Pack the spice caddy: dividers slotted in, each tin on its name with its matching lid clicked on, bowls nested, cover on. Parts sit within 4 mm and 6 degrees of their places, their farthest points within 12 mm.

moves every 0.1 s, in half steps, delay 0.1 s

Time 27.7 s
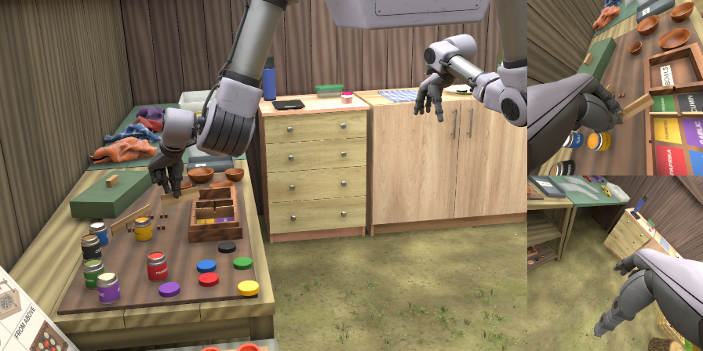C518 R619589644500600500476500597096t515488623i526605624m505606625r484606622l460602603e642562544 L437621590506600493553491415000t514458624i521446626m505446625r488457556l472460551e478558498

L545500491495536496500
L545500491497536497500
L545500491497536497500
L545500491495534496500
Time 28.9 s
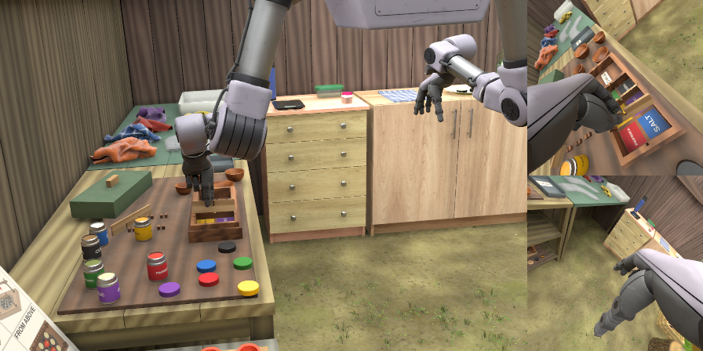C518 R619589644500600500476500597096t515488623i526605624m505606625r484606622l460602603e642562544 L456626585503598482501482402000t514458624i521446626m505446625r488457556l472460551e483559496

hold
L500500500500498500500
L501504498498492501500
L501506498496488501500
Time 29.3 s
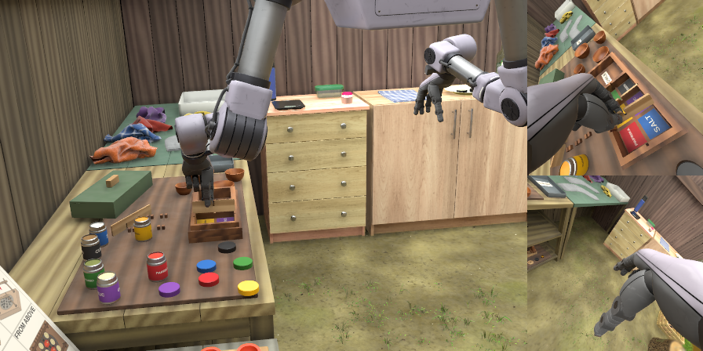C518 R619589644500600500476500597096t515488623i526605624m505606625r484606622l460602603e642562544 L456627585503598482504482402000t514458624i521446626m505446625r488457556l472460551e484560496

L500508500496490501500t508462478i498525487
L500506500
L500504500
L500504500
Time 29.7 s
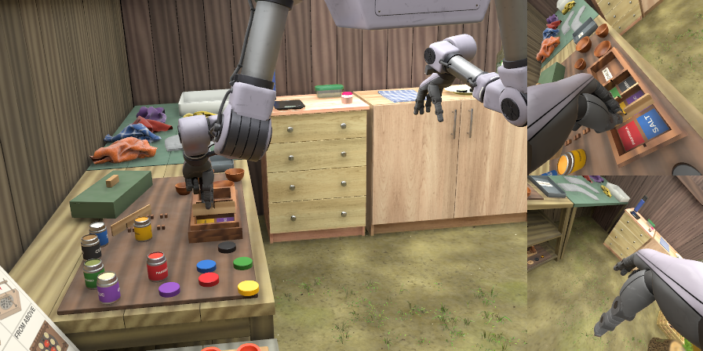C518 R619589644500600500476500597096t515488623i526605624m505606625r484606622l460602603e642562544 L456628585503598480508480402000t515459624i521446626m505446625r488457556l472460551e486560497

L499504502
L501502504502500501500
L499500502508500500500
L501500498514500502500
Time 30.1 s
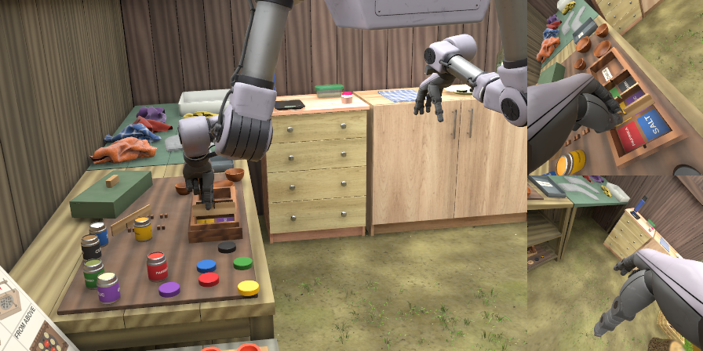C518 R619589644500600500476500597096t515488623i526605624m505606625r484606622l460602603e642562544 L456628585503598483508482402000t515459624i521447626m505446625r488457556l472460551e486560497

L502500492520500502500
L503500490524500503500
L500502487524500503500
L497504489522500503500
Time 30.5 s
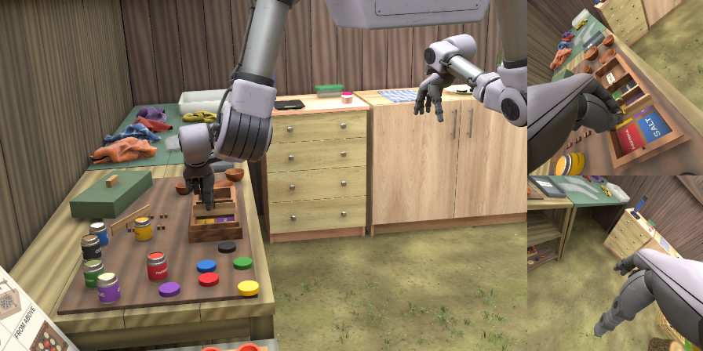C518 R619589644500600500476500597096t515488623i526605624m505606625r484606622l460602603e642562544 L457629584501600498508498400000t515459624i521447626m505446625r488457556l472460551e486558489

L498504491518500501500
L500504494513500500500
L501502496
L501502498
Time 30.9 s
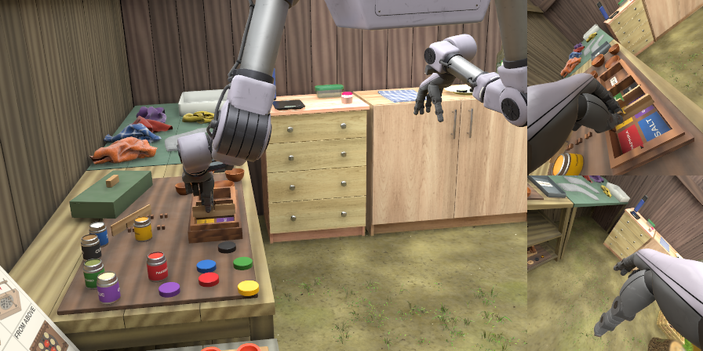C518 R619589644500600500476500597096t515488623i526605624m505606625r484606622l460602603e642562544 L456629583501600508508508401000t515459624i521447626m505446625r488457556l472460551e485556484

hold
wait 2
L500502500
L500506500
L500510500
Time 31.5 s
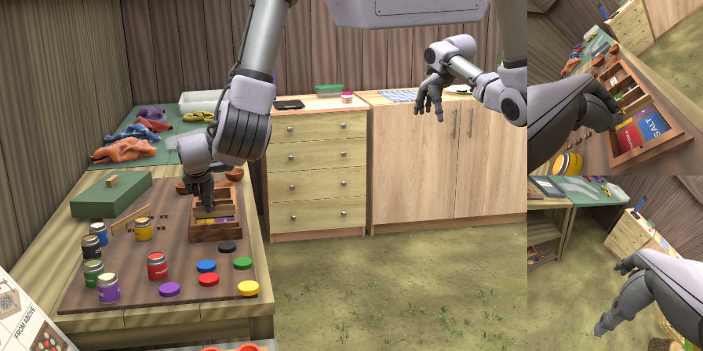C518 R619589644500600500476500597096t515488623i526605624m505606625r484606622l460602603e642562544 L456630583501600508508508401000t515459624i521447626m505446625r488457556l472460551e485556485

L500512500
L500512500
L500512500
L500512500
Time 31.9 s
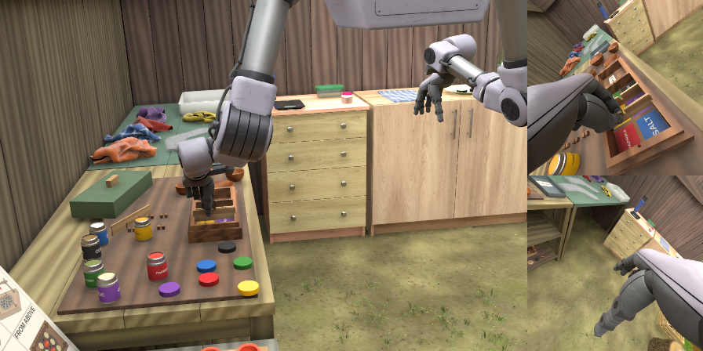C518 R619589644500600500476500597096t515488623i526605624m505606625r484606622l460602603e642562544 L456632583501600508508508401000t515459624i521447626m505446625r488457556l472460551e486557486

L500510500
L500510500
L500512500
L500512500
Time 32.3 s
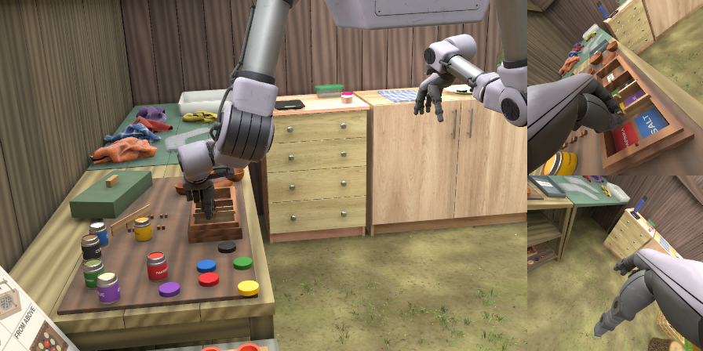C518 R619589644500600500476500597096t515488623i526605624m505606625r484606622l460602603e642562544 L456634583501600508508508401000t515459624i521447626m505446625r488457556l472460551e486557486

L500512500
L500510500t508463478i498525486
hold
hold
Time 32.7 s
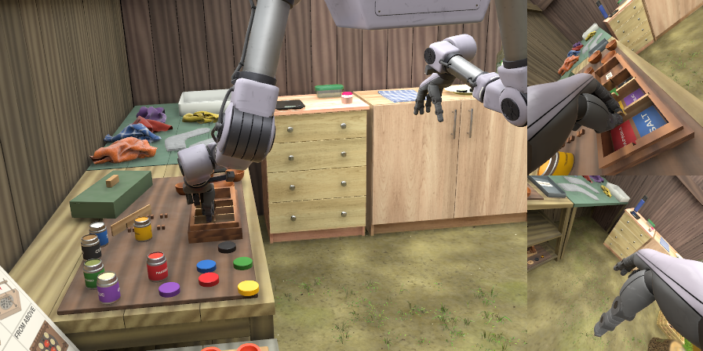C518 R619589644500600500476500597096t515488623i526605624m505606625r484606622l460602603e642562544 L456636583501600508508508401000t515459624i521447625m505446625r488457556l472460551e487558488

L500500500t506470485i498519490m500514492
Lt502489497i499507498m500505498
Lt500501500i500499500m500499500
hold
L501500498t500500499
Lt500500499i500499500m500499500
Lt500502500i500497500m500497500
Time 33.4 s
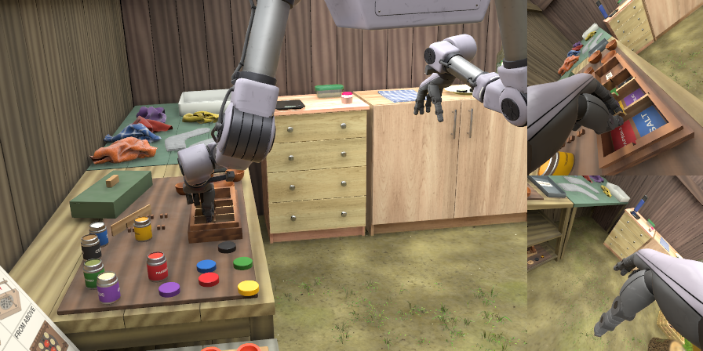C518 R619589644500600500476500597096t515488623i526605624m505606625r484606622l460602603e642562544 L456636583501600508508508401002t515462624i521445626m505444625r488457556l472460551e487558487

L500496500t500506500i501492499m500493500r500501503l500501502
L500484500t500507500i501493499r500502506l500501504
L496470501500498500500t500502500i500499500m500499500r500502507l500501504
L482456505500490500500t500502500i500500501m500499500r500501505l500501505
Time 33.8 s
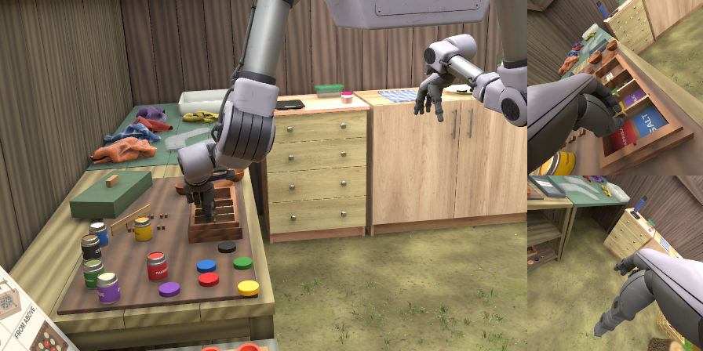C518 R619589644500600500476500597096t515488623i526605624m505606625r484606622l460602603e642562544 L456634583501600508508508401015t515467624i522438625m505438625r488459560l473461554e486557486

L465450510500482500500m500501500r500501504l500501504
L449466518498474499500i500499500l500501504
L437486521498468501500r500500502
L432498523498464501500
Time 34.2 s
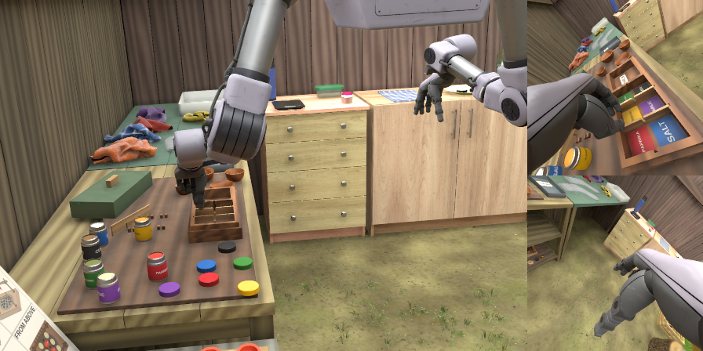C518 R619589644500600500476500597096t515488623i526605624m505606625r484606622l460602603e642562544 L448626586500600507523507403014t515468624i522438626m505439625r489460565l473462559e481556488

L433500521498464501500m500499500
L433500521496464499500
L431500521496464499500
L431500521498464501500
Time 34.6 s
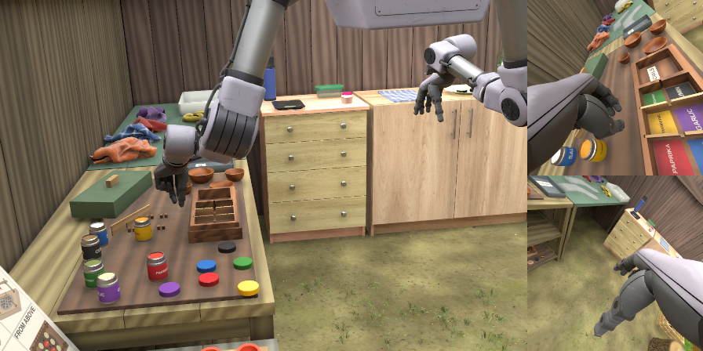C518 R619589644500600500476500597096t515488623i526605624m505606625r484606622l460602603e642562544 L434625590500600505548504412015t515468624i522438626m505438625r489460566l473463560e478557497

L431502521498464501500
L432502523498464499500
L432500523496464499500
L431500521496464499500
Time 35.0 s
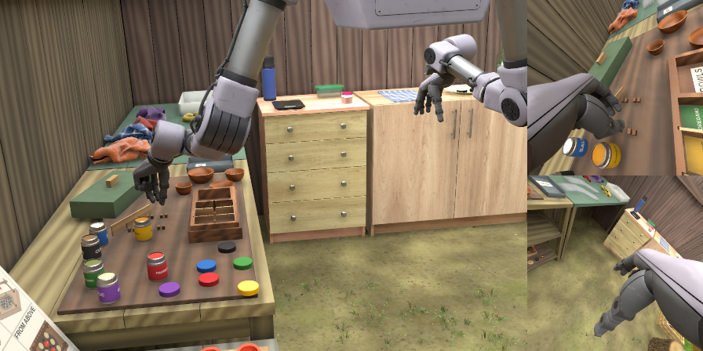C518 R619589644500600500476500597096t515488623i526605624m505606625r484606622l460602603e642562544 L419626595499600503569502428015t515468624i522438626m505438625r489460566l473463560e474558509

L433500520498464499500
L433508520498466501500
L440520519496468501500
L460528513498480499500
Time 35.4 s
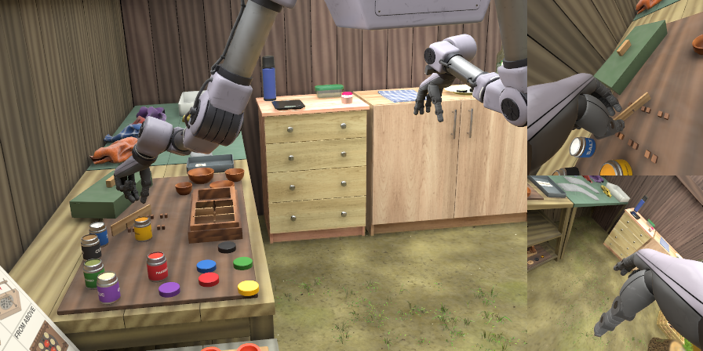C518 R619589644500600500476500597096t515488623i526605624m505606625r484606622l460602603e642562544 L404627600500600501586501448015t515468624i522438626m505438625r489460566l473463560e471556525

L486530506500492500500
L498522499
L499510502
hold
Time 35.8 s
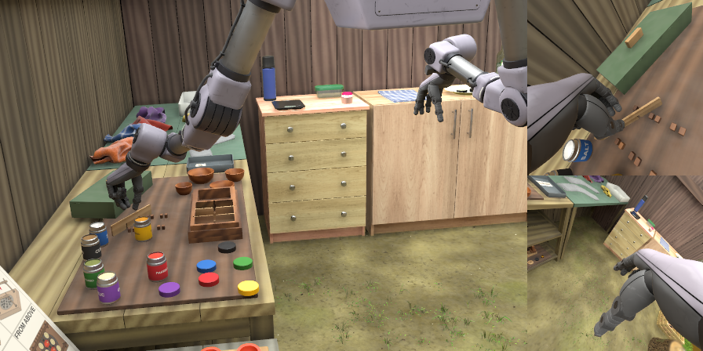C518 R619589644500600500476500597096t515488623i526605624m505606625r484606622l460602603e642562544 L401632601500600500589500454015t515468624i522438626m505438625r489460566l473463560e471555530

hold
hold
L502514501500498500500
L502528501
